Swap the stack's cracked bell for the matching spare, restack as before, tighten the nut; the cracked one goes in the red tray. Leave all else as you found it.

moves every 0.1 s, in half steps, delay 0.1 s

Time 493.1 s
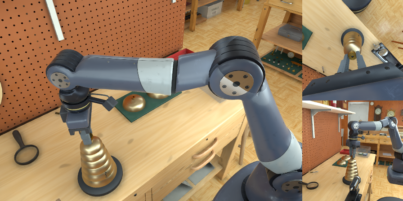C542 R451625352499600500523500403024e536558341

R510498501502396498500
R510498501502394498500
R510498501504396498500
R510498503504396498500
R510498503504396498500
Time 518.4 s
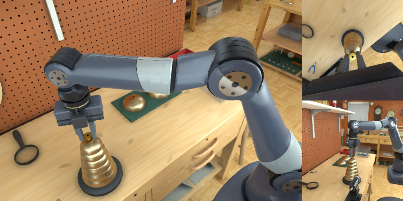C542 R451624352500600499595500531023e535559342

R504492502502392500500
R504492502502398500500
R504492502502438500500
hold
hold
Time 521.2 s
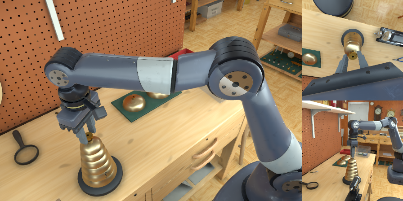C542 R451624352500600500453500412031e536559341

R502500500498610500500
R502500500500610502500
R504498500500610502500
R504498500498608502500
R502500500498610502500
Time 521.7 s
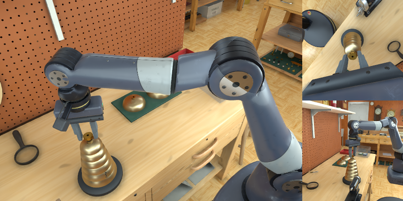C542 R451624352500600500400500495031e536559341

R502498500498608500500
R502498500500608500500
R502500500500608502500
R502500500500608502500
R502498500498592500484
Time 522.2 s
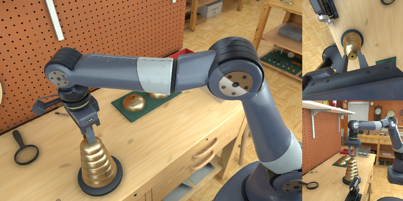C542 R451624352500600500446500584031e536559341

R502498500500518500500
R504498500502434500500
R502498502502396500500
R502498502500390500500
R502498500502392500500
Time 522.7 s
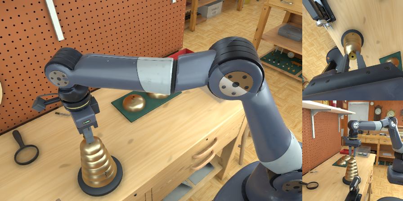C542 R451624352500600500440500580024e536559341

R502498500502390500500
R502498500502390500500
R504498500502390500500
R504498500502390500500
R504498500502392500500
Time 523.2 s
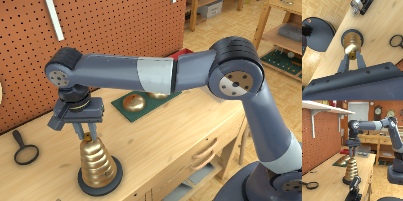C542 R451624352500600500401500488024e536559341

R504498500502392498500
R504498500502392498500
R504498500502390498500
R504498502502392498500
R504498502502392498500
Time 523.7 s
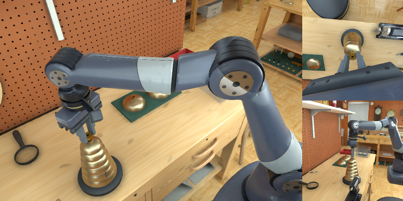C542 R451624352499600500460499408024e536558341

R504498502502390498500
R504498502502392500500
R504498502504392500500
R504496502504392500500
R504496502504392500500
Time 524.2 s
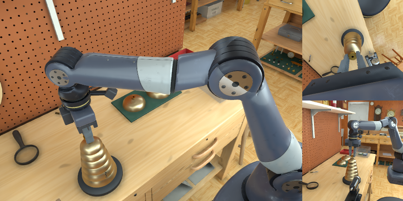C542 R451624352500600499559499419024e536559342

R504496502504394500500
R504494502504392500500
R504494502502392500500
R502494500502392500500
R502496502502390500500
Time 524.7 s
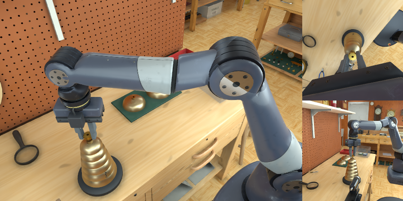C542 R451623352500600500600500510024e536558341

R502496500502392500500
R504496500502392498500
R504498500502398498500
R502498500500438500500
R502498500
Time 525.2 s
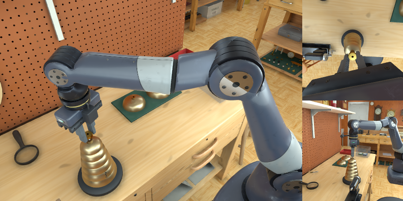C542 R451623352500600500543500590024e536559341

R502498500500496500500
hold
hold
R504480504500502500500
R503464508500504500500
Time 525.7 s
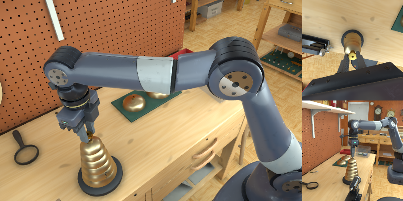C542 R451623352500600500535500594024e536559341

R504470521500510502500
R505484533500518502500
R505494549500526500500
R504500559500530500500
R505506567500534500500
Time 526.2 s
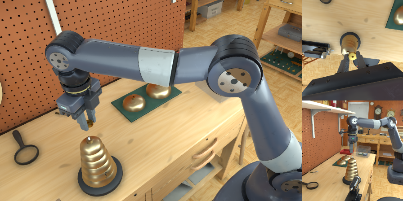C542 R452617359500600500547500588024e536559344

R507512567500536500500
R505518569500536500500
R505522569500536500500
R505534569500536500500
R507544569500536500500
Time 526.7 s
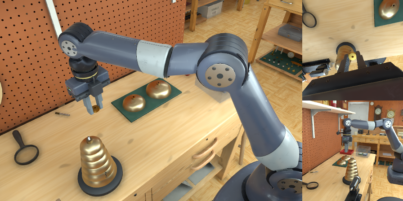C542 R452622378500600500574500568024e533562352

R505558567502534500500
R506572563502532502500
R505584553500528502500
R503590545500524500500
R503598534500518500500
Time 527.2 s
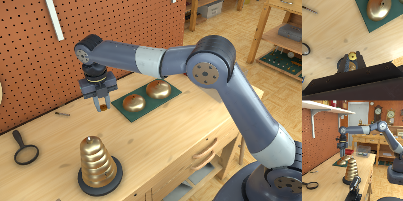C542 R453640396500600500591500541024e530568361

R504600524502512502500
R503596514502508502500
R503588508
R504568504500502500500
R502546502
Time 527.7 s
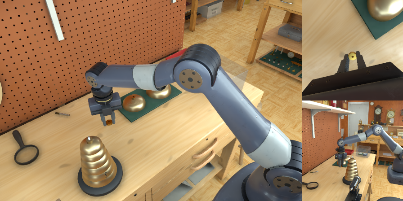C542 R453667402500600500595500531024e524576367

R502530500
R502518500
R502508498
hold
hold
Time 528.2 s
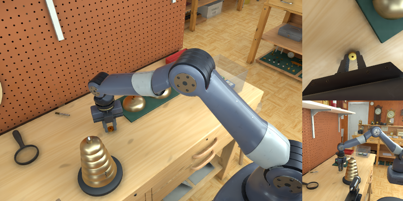C542 R453675402500600500595500530024e522579368

R502498500
hold
hold
hold
R502498500500500500510
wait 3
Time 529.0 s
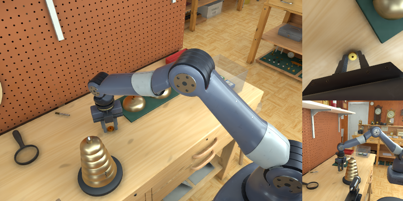C542 R453675402500600500595500530034e522579368

R502494498
R502482498
R505470494498502500500
R505464486494506499500
R504460476490512499500
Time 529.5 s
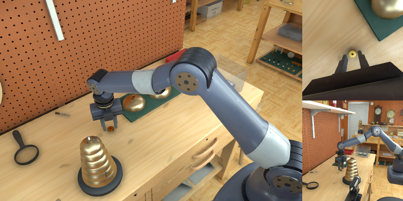C542 R454671401500600499596500529034e523578367

R506454464486520497500
R506448456482524496500
R507444452480526498500
R507444450478528498500
R507444450478528500500
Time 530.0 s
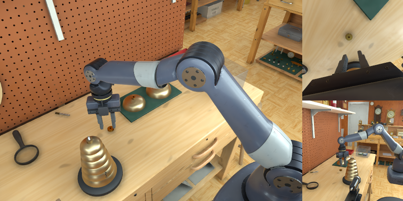C542 R455658390501599484600500508034e526573365

R505446450478526500500
R505446452478526502500
R505446452478526504500
R505446452478526504500
R503444452479528504500
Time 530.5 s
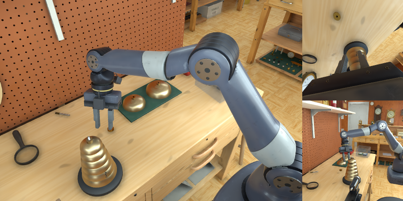C542 R455643377493593464598501482034e532566362

R503444452479528506500
R503444452479526508500
R501442452479526508500
R501446454481526508500
R502448458481524510500
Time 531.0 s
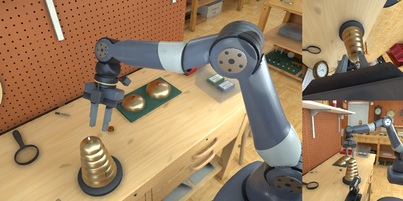C542 R455628364476584451590500457034e542558357

R502454464485520509500
R501464474489516507500
R502476482491510505500
hold
R502498498
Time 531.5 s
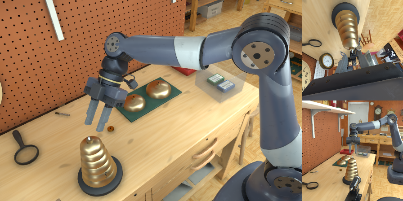C542 R455618356464576447582500443034e550552352

R502500500500500500500
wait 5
R497508492
R489520485
R486526482
R486526482
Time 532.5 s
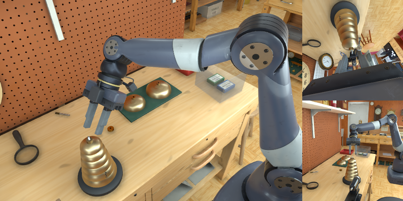C542 R453621354464577447583500444034e549552352

R488524483
R491518485
R499508492
R502502498
hold
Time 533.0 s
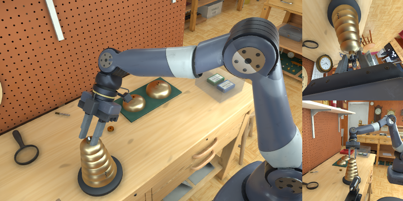C542 R450627350464577447582500443034e546554351

R502498500500500500466
hold
hold
hold
hold
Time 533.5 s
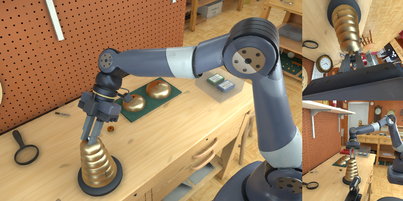C542 R450627350464577447582500443017e546554351

hold
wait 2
R502476500
R504454500
R506442505
R505444513
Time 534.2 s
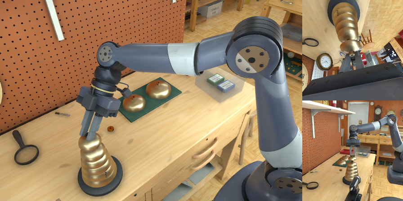C542 R450620351464577447582500443017e547553351

R509458527
R514476542
R516498560
R518514576
R522536581
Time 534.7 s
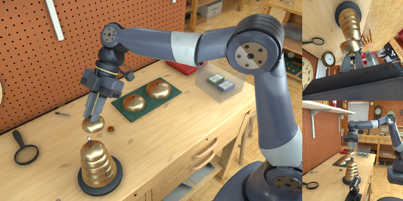C542 R453614362464577447583500444017e549553354

R521556574
R518572564
R513582552
R510590539
R509594527
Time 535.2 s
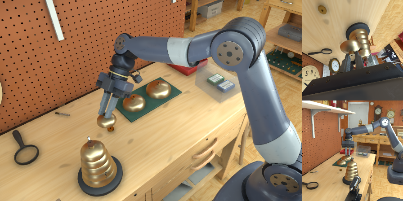C542 R457633380464576446583500444017e545559365

R508596519
R505594515
R503588508
R504580504
R502560502
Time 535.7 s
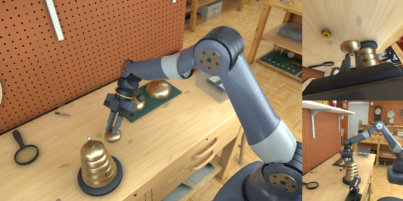C542 R458660384464576446583500444017e537567372

R502538500
R504526500
R504516500
R502508500
hold
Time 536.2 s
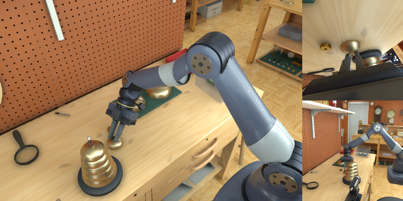C542 R458669384464576447582500443017e534572375

hold
R502498500
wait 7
R502498500500500500517
R502500498
hold
R502500498502500502500
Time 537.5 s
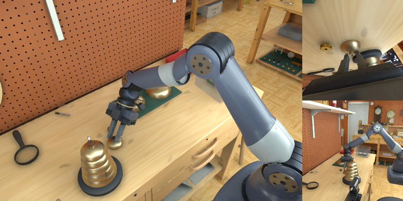C542 R458669385464576447582499443028e534572375

R504496502
R509482511
R514466516500500500500
R513454507
R509446491
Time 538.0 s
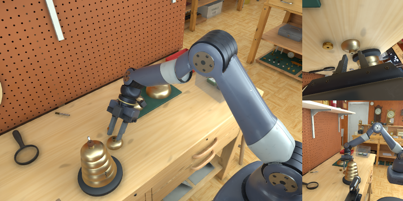C542 R460665386463577447582500443034e536570375

R501434470
R495424451
R490422439
R489426433
R487428432
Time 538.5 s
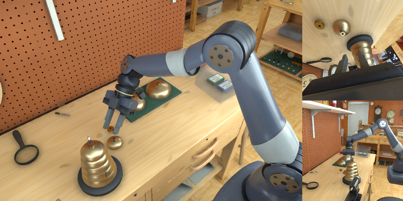C542 R459647377463577447582500443034e542561366

R487426432
R488432438
R488438444
R492454459
R497468472
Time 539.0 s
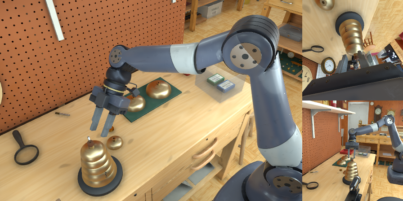C542 R455629360463577448582500443034e547554355

R499484486
hold
R502498500
hold
hold
hold
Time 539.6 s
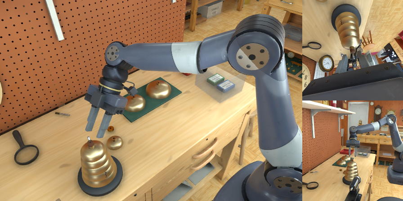C542 R454625356464577447582500443034e549553353

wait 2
R497510494
R491520485
R488526481
R488526483
R492522483
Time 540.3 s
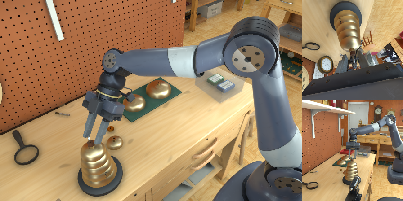C542 R452630353464577447582500443034e547554353

R495516487
R497510494
R500502498
hold
R502496500500500500466
